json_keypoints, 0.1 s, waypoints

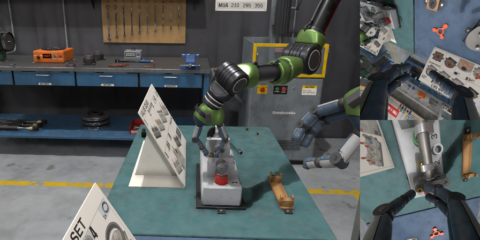R 547 141 163, -10 1 -100, -99 10 10, 17, tips 0 -17 145, 12 17 147, -12 17 147. L 410 573 357, 62 -33 -72, -1 91 -42, 36, tips 0 27 145, 12 -26 146, -12 -26 146. Base. Camera 602 1116 585, 4 -95 -32, -100 -5 1
{"right": {"points": [558.6, 140.3, 282.1, 565.5, 139.2, 160.9, 528.7, 143.0, 164.5], "thumb": [0.0, -17.2, 145.4], "index": [11.5, 16.7, 146.7], "middle": [-11.5, 17.5, 146.8]}, "left": {"points": [335.7, 612.4, 443.0, 409.3, 598.4, 345.3, 409.7, 547.8, 368.7], "thumb": [0.0, 26.8, 145.3], "index": [11.5, -25.8, 146.5], "middle": [-11.5, -26.2, 146.1]}, "base": [0.0, 0.0, 0.000]}

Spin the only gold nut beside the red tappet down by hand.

{"right": {"points": [536.3, 151.7, 282.9, 543.3, 155.2, 161.7, 510.2, 138.3, 165.1], "thumb": [0.0, -17.9, 145.6], "index": [11.5, 16.8, 146.6], "middle": [-11.5, 17.1, 146.9]}, "left": {"points": [335.1, 612.9, 443.4, 408.6, 598.5, 345.6, 408.9, 548.3, 368.9], "thumb": [0.0, 26.2, 144.5], "index": [11.5, -26.1, 146.9], "middle": [-11.5, -26.3, 146.1]}, "base": [0.2, -0.3, 0.000]}
